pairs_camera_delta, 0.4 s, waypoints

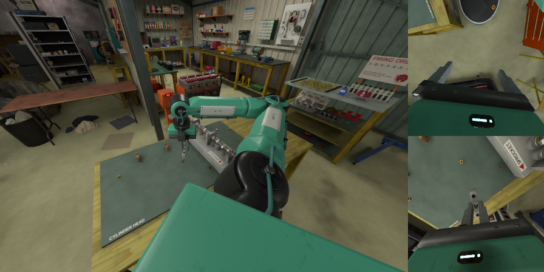R -88 55 622, -1 79 62, 100 1 -1, 13. L -419 207 -120, 1 79 62, 17 61 -77, 110. Base. Head -66 38. Camera 662, 0 -78 -62

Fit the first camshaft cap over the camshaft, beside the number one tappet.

R: position x=+120 y=-35 z=+23 rotation rx=-0.2 ry=+21.1 rz=+16.2 grip=-13 | L: position x=+0 y=+0 z=+0 | base forward=+0 left=+0 turn_left=+0.0 | head pan=+0.1 tilt=+0.0
